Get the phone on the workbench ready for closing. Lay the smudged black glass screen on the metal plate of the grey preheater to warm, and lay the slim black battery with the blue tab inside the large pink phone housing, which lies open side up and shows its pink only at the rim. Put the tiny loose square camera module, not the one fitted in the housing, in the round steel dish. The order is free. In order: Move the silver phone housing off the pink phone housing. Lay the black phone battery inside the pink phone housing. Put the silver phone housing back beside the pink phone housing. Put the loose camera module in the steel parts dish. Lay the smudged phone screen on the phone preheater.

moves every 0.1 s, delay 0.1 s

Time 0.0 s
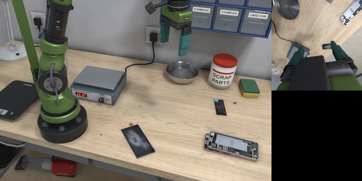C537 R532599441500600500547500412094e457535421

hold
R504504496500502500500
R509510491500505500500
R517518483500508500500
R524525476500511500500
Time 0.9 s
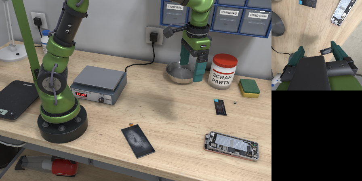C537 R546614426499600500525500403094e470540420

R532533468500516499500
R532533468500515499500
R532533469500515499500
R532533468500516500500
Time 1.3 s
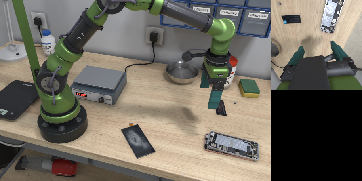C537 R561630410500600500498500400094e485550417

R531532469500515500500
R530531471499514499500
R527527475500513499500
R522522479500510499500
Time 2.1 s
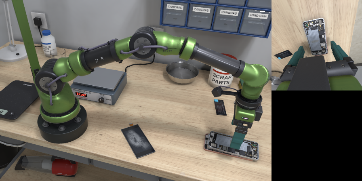C537 R581651390500600500465500406094e506577408

hold
hold
hold
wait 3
R501508500500500500496
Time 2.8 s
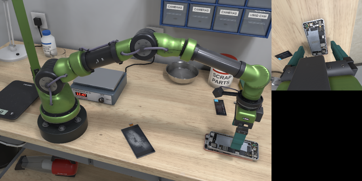C537 R581651390500600500465500406094e507578407

R501517500500500500492
R500521501
R500520501
R500516500
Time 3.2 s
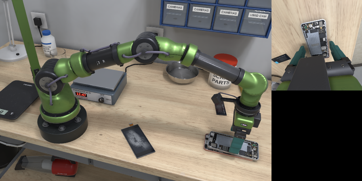C537 R581658391500600500465500406086e508581407

R500511499
R499506500
hold
hold
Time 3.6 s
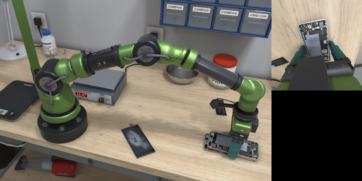C537 R581662390500600500465500406086e509583407

R501500500500501500493
hold
R500500500500500500493
hold
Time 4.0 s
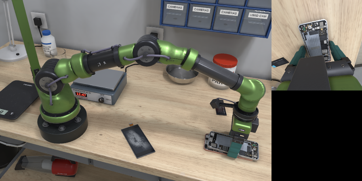C537 R581662391500600500464500407081e509583407

R500499500500500500493
hold
R500500499500500500493
hold
R500500500500500500493
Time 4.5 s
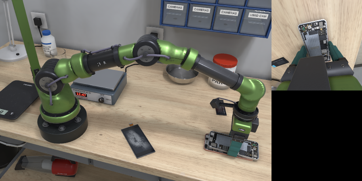C537 R581662390500600500465500406077e509583407

hold
R500500500500500500493
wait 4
R500490500
R498480502
R491475512
R482476524
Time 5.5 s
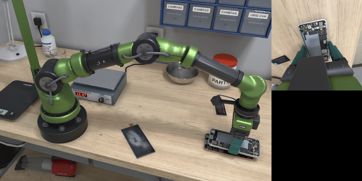C537 R581658391500600500464500407076e508580408

R474485535
R469496541
R466502544
R466502544
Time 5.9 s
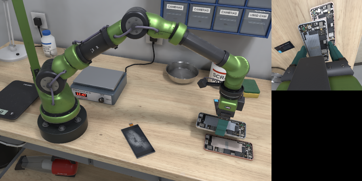C537 R571651405500600500465500406076e499565416

R467502543
R468503541
R474510533
R482517524
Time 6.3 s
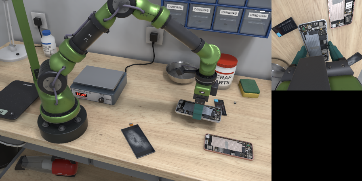C537 R556653424500600500465500406076e490555425

R490521513
R497521504
R500516500
R500510500
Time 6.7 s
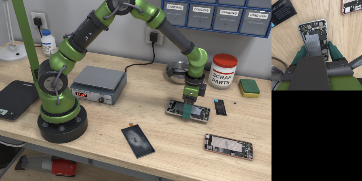C537 R551661431500600500465500406076e490556429

R500505500
hold
hold
R500500500500500500513
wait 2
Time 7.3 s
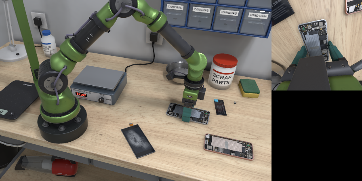C537 R551664431500600500464500407076e491557429

hold
hold
hold
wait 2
R500490500
